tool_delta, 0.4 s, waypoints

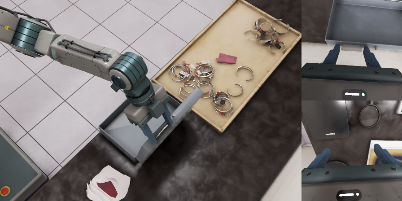R -472 858 -235, 0 100 0, 67 0 74, 110. L 33 791 338, 38 87 -33, 65 0 76, 59. Camera 1029, 1 88 47, 100 -1 0

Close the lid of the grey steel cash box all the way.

R500500500 L508500495500499500485
